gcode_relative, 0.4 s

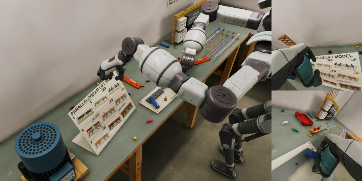R 548 111 48, 1 -2 -100, 38 -93 2, 9, tips 24 37 133, 27 77 135, 9 56 78. L 662 737 345, 0 0 -100, -78 -63 0, 21, tips 24 -29 133, 25 -87 135, 9 -54 92. Base. Camera -4 1363 1085, 47 -58 -67, -78 -63 0

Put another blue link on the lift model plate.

T1 G91 G1 X-0.1 Y-0.3 Z-17.3 A0.0 B0.0 C0.0 S0.0
T2 G91 G1 X0.0 Y0.0 Z0.0 A0.0 B0.0 C0.0 S21.3
